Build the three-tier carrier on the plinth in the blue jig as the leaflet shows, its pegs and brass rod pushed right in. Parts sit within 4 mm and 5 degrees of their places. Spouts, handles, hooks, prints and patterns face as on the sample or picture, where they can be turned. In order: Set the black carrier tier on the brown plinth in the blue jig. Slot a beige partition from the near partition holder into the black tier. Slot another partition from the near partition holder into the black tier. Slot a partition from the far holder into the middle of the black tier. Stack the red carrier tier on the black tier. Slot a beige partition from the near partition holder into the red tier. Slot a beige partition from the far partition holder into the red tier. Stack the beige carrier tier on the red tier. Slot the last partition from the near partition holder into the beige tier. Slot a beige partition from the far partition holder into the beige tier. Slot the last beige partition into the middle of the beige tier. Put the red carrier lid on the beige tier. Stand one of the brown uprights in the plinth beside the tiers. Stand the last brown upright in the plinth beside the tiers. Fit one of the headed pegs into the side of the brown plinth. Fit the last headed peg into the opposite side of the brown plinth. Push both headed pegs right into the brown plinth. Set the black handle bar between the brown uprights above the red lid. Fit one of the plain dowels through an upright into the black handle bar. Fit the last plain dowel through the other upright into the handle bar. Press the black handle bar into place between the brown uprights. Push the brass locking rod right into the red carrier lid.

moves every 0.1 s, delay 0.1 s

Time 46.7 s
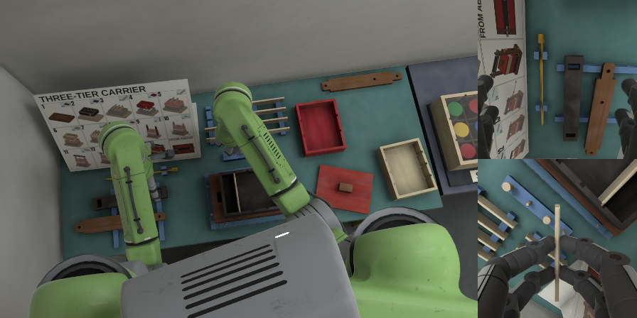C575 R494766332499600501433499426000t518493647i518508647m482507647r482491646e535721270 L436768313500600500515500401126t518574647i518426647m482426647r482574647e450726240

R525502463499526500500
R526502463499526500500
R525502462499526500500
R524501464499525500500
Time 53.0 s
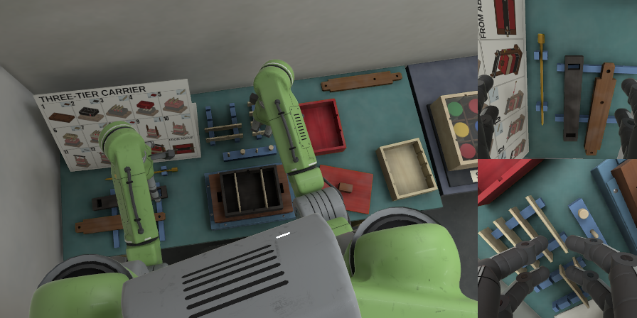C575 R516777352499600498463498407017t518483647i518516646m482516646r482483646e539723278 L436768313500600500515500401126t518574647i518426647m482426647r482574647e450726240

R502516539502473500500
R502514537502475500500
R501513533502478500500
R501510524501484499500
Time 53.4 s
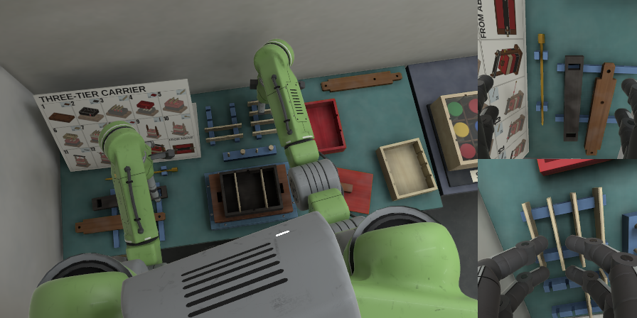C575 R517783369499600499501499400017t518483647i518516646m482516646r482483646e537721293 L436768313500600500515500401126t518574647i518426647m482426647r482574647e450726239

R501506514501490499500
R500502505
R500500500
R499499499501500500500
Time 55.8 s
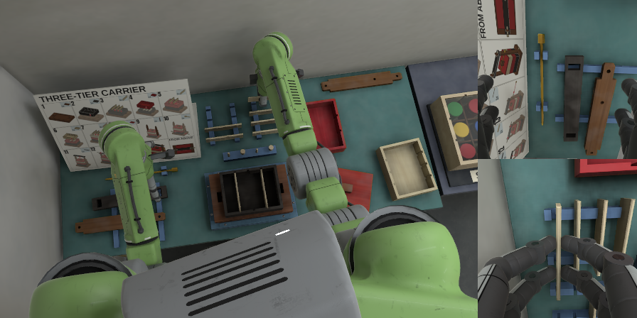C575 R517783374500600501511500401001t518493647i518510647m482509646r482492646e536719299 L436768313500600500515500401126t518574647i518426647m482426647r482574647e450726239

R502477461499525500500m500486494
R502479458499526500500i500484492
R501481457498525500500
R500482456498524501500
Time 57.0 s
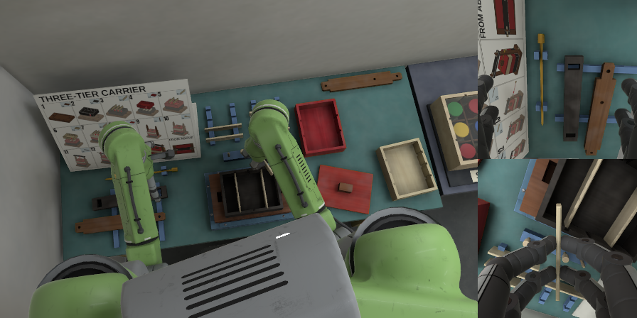C575 R510767321498600500415499448000t519494647i518509647m482508646r482492646e546720256 L436768313500600500515500401126t518574647i518426647m482426647r482574647e450726240

R487501460499525501500
R488501463499522501500e514497482
R491501472499516501500
R495501483499510500500
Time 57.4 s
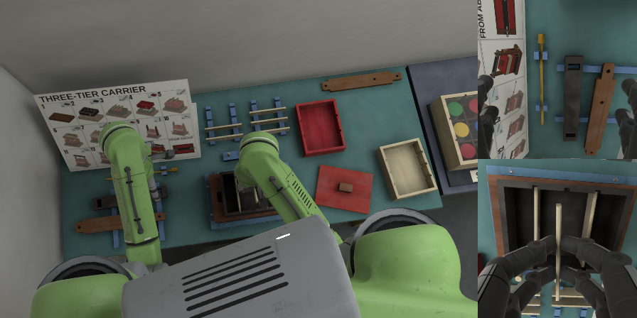C575 R505767305498600501402498480000t519494647i518509647m482508646r482492646e552717245 L436768313500600500515500401126t518574647i518426647m482426647r482574647e450726240

R498501492
hold
hold
hold
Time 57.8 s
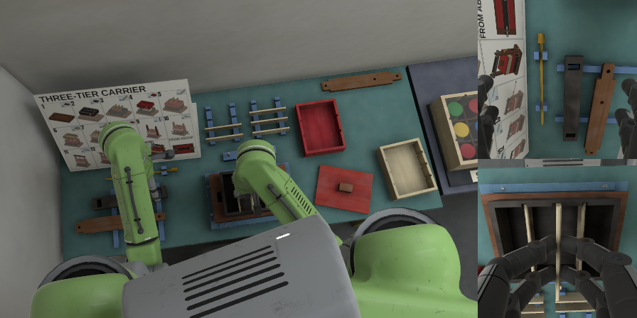C575 R504768302498600500401498486000t519494647i518509647m482508646r482492646e554717244 L436768313500600500515500401126t518574647i518426647m482426647r482574647e450726240

R501502500500499500500
R501504500500498500500t500512494m500488495
R501507500500498499500
R501509501
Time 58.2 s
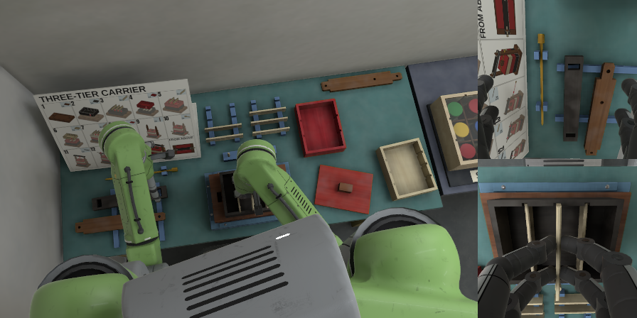C575 R504769303498600500401498484000t519494647i518509647m482508646r482492646e554717244 L436768313500600500515500401126t518574647i518426647m482426647r482574647e450726240

R501512500
R501515499500499500500
R500517499
R500516499
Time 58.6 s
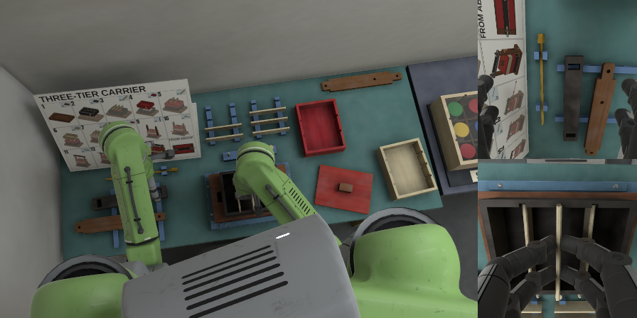C575 R505775303499600500402499482000t519494647i518509647m482508646r482493646e554719244 L436768313500600500515500401126t518574647i518426647m482426647r482574647e450726240

R500513499
R500508499
R500504499
R501501499
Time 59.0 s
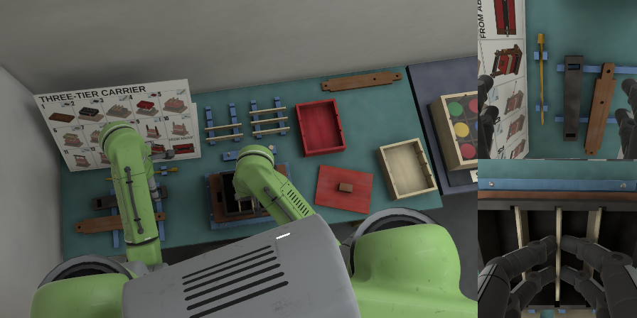C575 R504780303499600500402499482000t519494647i518509647m482508646r482493646e554721244 L436768313500600500515500401126t518574647i518426647m482426647r482574647e450726240

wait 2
Rt500509496i500488495m500490496r500510496
R501500499t500503499i500496499m500497499r500503499
Rt500499500i500501500m500501500r500499500
Rt500499500i500501500m500501500r500499500
Rt500498500i500501500m500502500r500498500
Rt500498500i500502500m500502500r500498500
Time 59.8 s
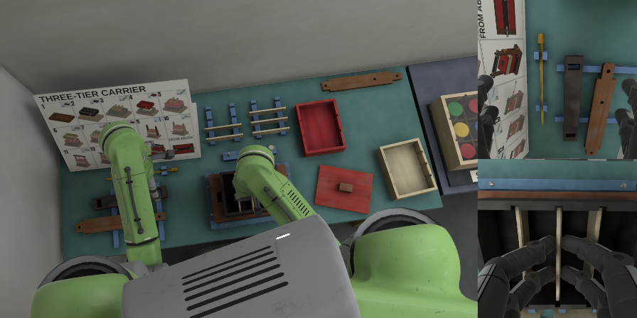C575 R504780303499600500402499482003t519493647i518511647m482510647r482491646e554721244 L436768313500600500515500401126t518574647i518426647m482426647r482574647e450726240

Rt500493500i500505500m500505500r500495500
Rm500504500
Rt500496500i500501500m500502500r500497500
R500496499e500497500 L500496499e500496500
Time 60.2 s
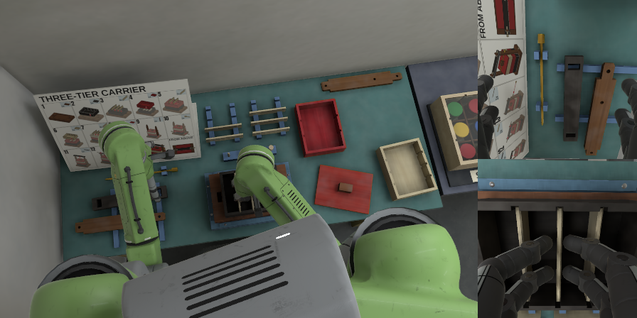C575 R505780303499600500402499482012t519487647i518515647m482514647r482487646e554721244 L436768313500600500515500401126t518574647i518426647m482426647r482574647e450726240

R500489499e500490500 L500489499e500489500
R500483500e500483500 L500483499e500483500
R500483499e500482500 L501483499e500483500
R500488499e500488500 L501488500e500488500
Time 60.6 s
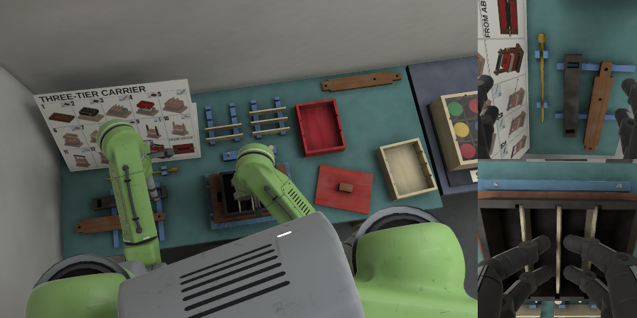C575 R504776303499600500402499482013t519486647i518514647m482514647r482486646e554717244 L436764313500600500515500401126t518574647i518426647m482426647r482574647e450722240

hold
L500499499
hold
hold
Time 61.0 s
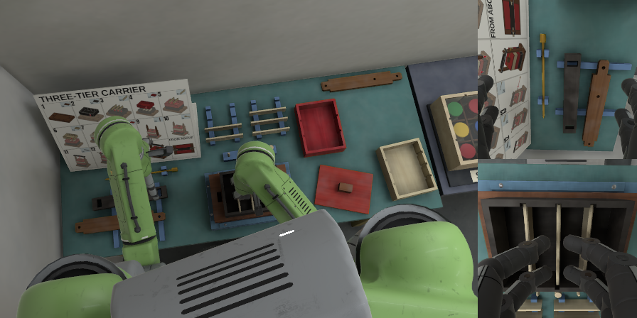C575 R504773303499600500402499482013t519486647i518514647m482514647r482486646e554714244 L436761313500600500515500401126t518574647i518426647m482426647r482574647e450719240

hold
R501493499
R501486500
R504477503
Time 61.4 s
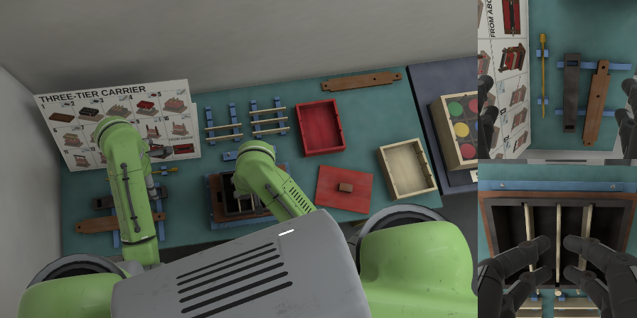C575 R505771303499600500402499482013t519486647i518514647m482514647r482486646e554714244 L436761313500600500515500401126t518574647i518426647m482426647r482574647e450719240

R508472507501501499500t500498499i500502499m500502500r500498500
R516480514t500493499i500508499m500508500r500492500
R522492520t500487500i500513500m500513500r500487500
R525499523t500484500i500517500m500517500r500483500
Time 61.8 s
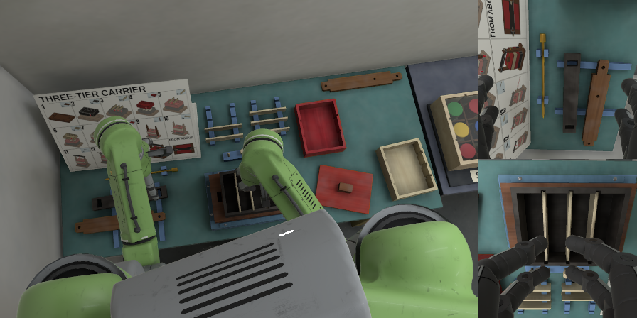C575 R510762308500600501401500483021t519481646i518518646m482518647r482482646e553711244 L436761313500600500515500401126t518574647i518426647m482426647r482574647e450719240

R525501523t500483500i500518500m500518500r500482500
R525501523t500483500i500518500m500518500r500481500
R525501523t500482500i500519500m500519500r500481500
R525501523500501499500t500482500i500519500m500519500r500481500
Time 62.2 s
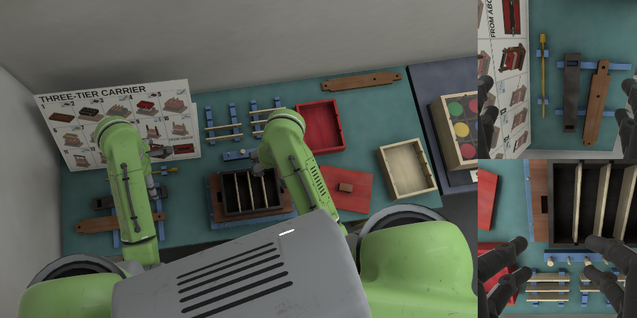C575 R520763318499600500401499483064t519459647i518540647m482539647r482460647e550712247 L436761313500600500515500401126t518574647i518426647m482426647r482574647e450719240

R525501523t500483500i500519500m500519500r500482500
R525501523t500483500i500518500m500518500r500482500
R525501522501500499500t500482499i500518499m500518499r500482499
R525503521t500485498i500518497m500518497r500482497
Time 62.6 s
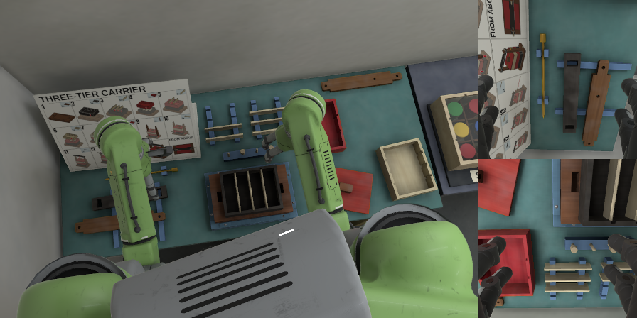C575 R531763328500600499401500484111t519436647i518563647m482563647r482437647e548713253 L436761313500600500515500401126t518574647i518426647m482426647r482574647e450719240

R525504521t500488497i500514496m500513496r500486496
R525507520t500493498i500508497m500508497
R526511517501501499500
R525516512t500498500r500499500
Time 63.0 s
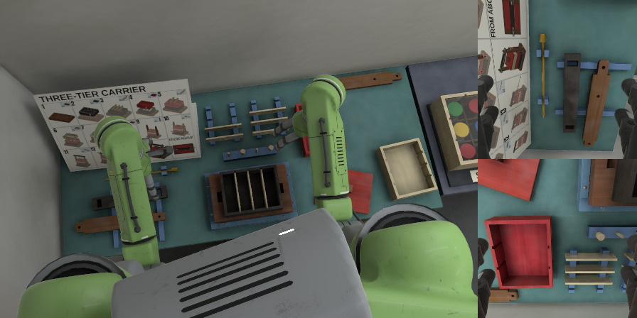C575 R542766337500600500401500484126t519421644i518579644m482579644r482421644e547714261 L436761313500600500515500401126t518574647i518426647m482426647r482574647e450719240

R524521508t500499500
R521525506
R519526506
R517524508
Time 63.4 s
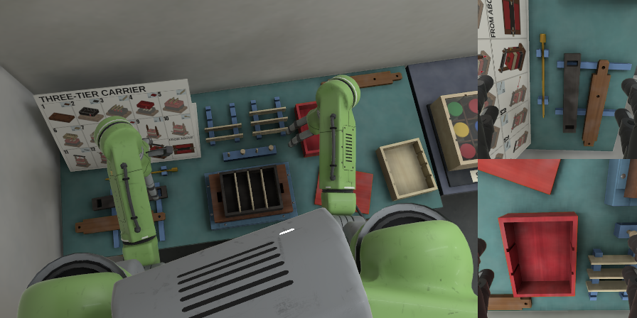C575 R552776342501600500401500485126t519420644i518579643m482579644r482420644e549717264 L436761313500600500515500401126t518574647i518426647m482426647r482574647e450719240

R515522508
R511516506501501500500
R506510503
hold
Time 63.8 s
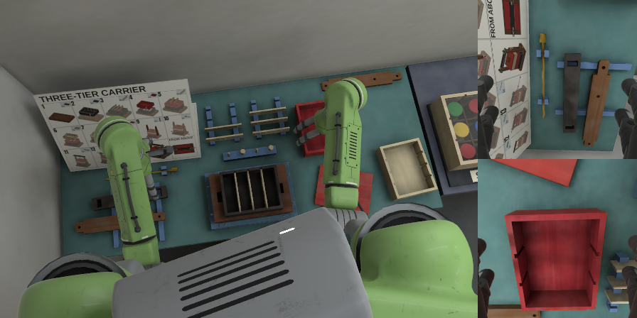C575 R558785345500600500401500485126t519420644i518579643m482579644r482421644e550720268 L436761313500600500515500401126t518574647i518426647m482426647r482574647e450719240

R500500499500500500500
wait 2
R500500499
hold
R500503499
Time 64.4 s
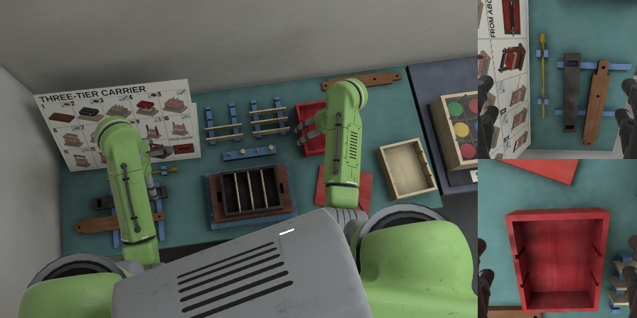C575 R558785345500600500401500485126t519420644i518579643m482579644r482421644e550720268 L436761313500600500515500401126t518574647i518426647m482426647r482574647e450719240

R499507500
R499515500500499500500
R500522500
R500522499
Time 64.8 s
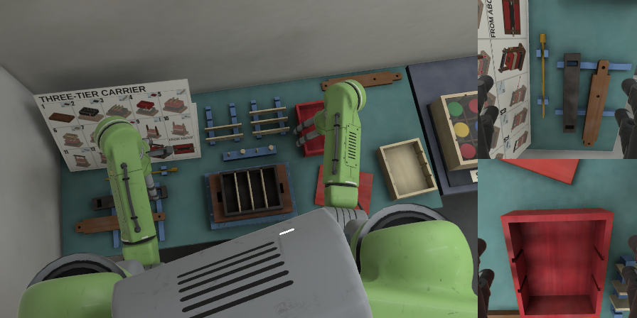C575 R558789345500600500401500485126t519420644i518579643m482579644r482421644e550721269 L436761313500600500515500401126t518574647i518426647m482426647r482574647e450719240

R500515499
R500508499t500508503i500496503m500494503r500507503
R500504499t500513503i500490503m500489503r500512503
Rt500512502i500488503m500488503r500512503
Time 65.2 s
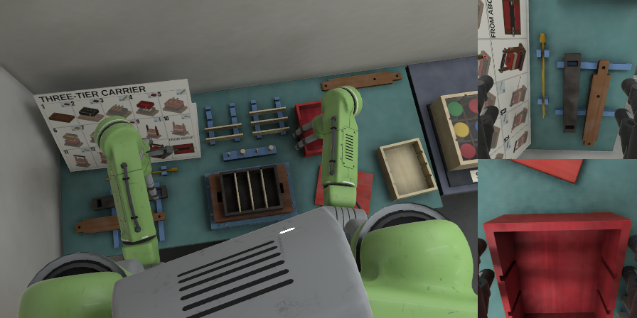C575 R558796345500600500401500485126t519422645i518579644m482578644r482422644e550722269 L436761313500600500515500401126t518574647i518426647m482426647r482574647e450719240

Ri500489501m500490501r500510501
Rt500501500m500495500r500505500
Rt500493499i500499500m500499500r500501500
R500499499t500500502i500485504m500485504r500515504
Rt500513504i500469504m500469504r500531504
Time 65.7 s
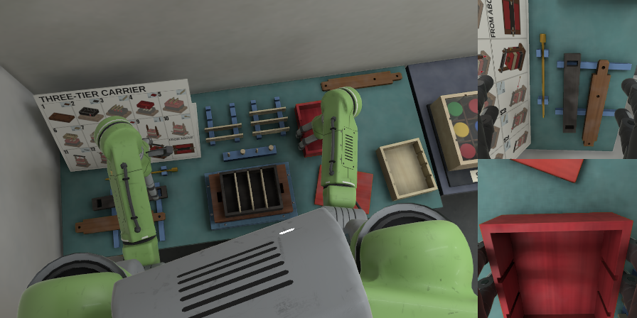C575 R558797345500600500401500485120t519431647i518567646m482567646r482433646e550723269 L436761313500600500515500401126t518574647i518426647m482426647r482574647e450719240

Rt500523505i500458502m500458502r500543502
Ri500460501m500460501
Rt500520504r500544501
Ri500460501m500460501
hold
R499499499r500542502
hold
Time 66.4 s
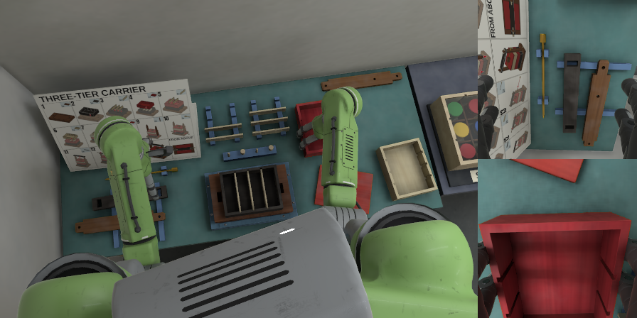C575 R558797345500600500401500485116t519432648i518564647m482564647r482434647e550723269 L436761313500600500515500401126t518574647i518426647m482426647r482574647e450719240

hold
Rr500543501
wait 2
R500493499
R500485499
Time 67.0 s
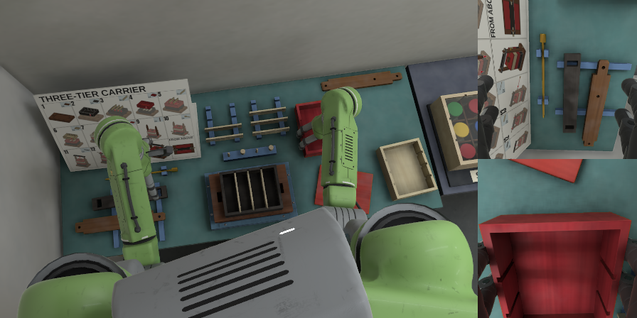C575 R558796345500600500401500485116t519432648i518564647m482564647r482434647e550723269 L436761313500600500515500401126t518574647i518426647m482426647r482574647e450719240

R500472500
R499461498
R496454498501498500500e499492498
R493454496500494500500e499493498
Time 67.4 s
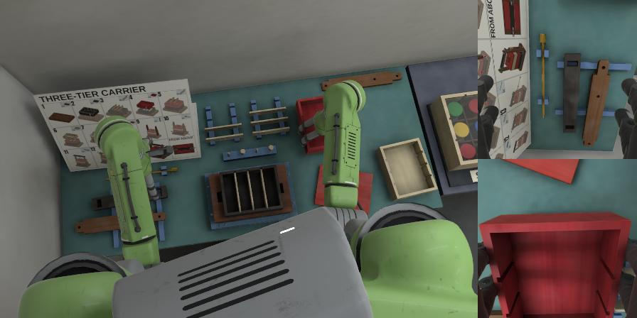C575 R558786345500600500401500485116t519432648i518564647m482564647r482434647e550720268 L436761313500600500515500401126t518574647i518426647m482426647r482574647e450719240

R485461493500486500500
R477469490499479501500
R475478487499474500500
R475483485500473500500
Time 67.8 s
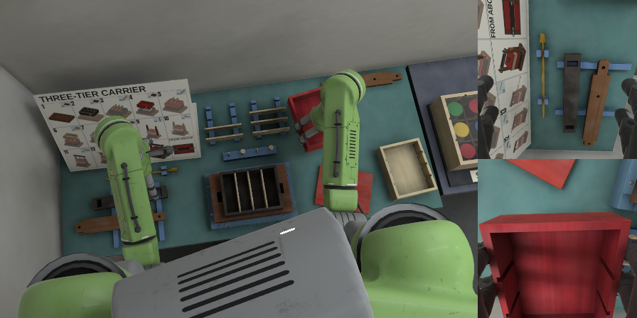C575 R552769343500600501406500466116t519432648i518564647m482564647r482434647e549717266 L436761313500600500515500401126t518574647i518426647m482426647r482574647e450719240

R474488481500473500500
R473491477500473501500
R473494473499474501500
R472495470499476500500
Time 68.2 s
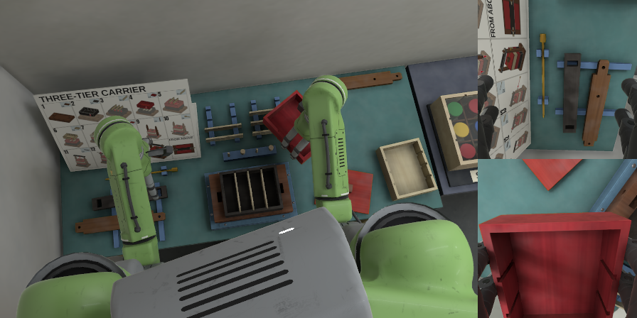C575 R540764335500600501427501432116t519432648i518564647m482564647r482434647e547717259 L436761313500600500515500401126t518574647i518426647m482426647r482574647e450719240

R473498469500476500500
R474500469500475501500
R474500469499474501500
R475500470499474500500
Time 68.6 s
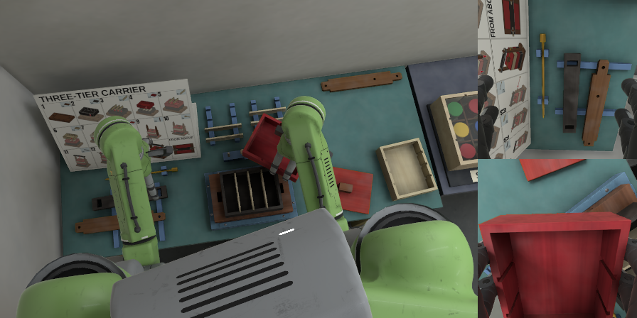C575 R529763322501600501457501410116t519432648i518564647m482564647r482434647e549717249 L436761313500600500515500401126t518574647i518426647m482426647r482574647e450719240

R475500470500475500500
R475500470500475501500
R477502473499476501500
R481506478499480501500
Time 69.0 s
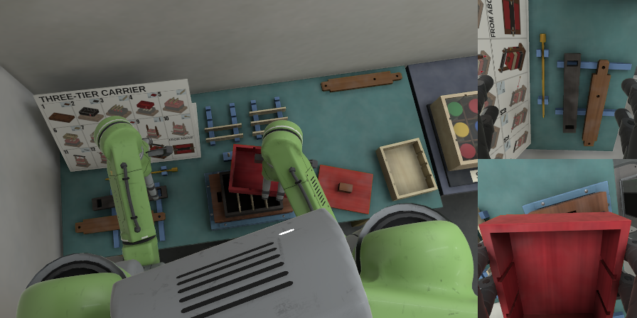C575 R518763310501600501494501400116t519432648i518564647m482564647r482434647e553717243 L436761313500600500515500401126t518574647i518426647m482426647r482574647e450719240

R489510486499488501500
R496511494
R499507498
hold
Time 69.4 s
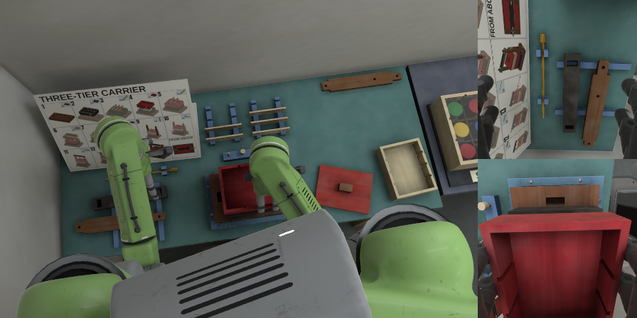C575 R512767303500600500514500401116t519432648i518564647m482564647r482434647e555719241 L436761313500600500515500401126t518574647i518426647m482426647r482574647e450719240

hold
hold
R501501500
R501504500
R500506500
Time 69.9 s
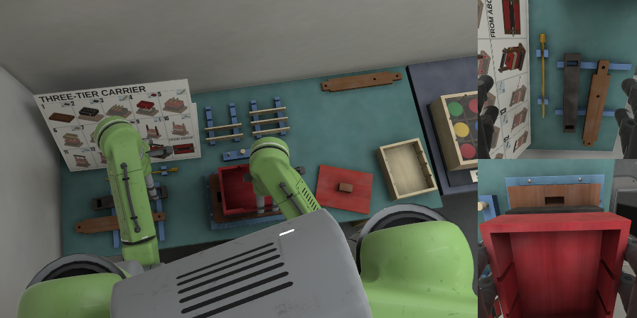C575 R512768303500600500513500401116t519432648i518564647m482564647r482434647e555719241 L436761313500600500515500401126t518574647i518426647m482426647r482574647e450719240

R500507499
R500506499
R501504499
R501502499
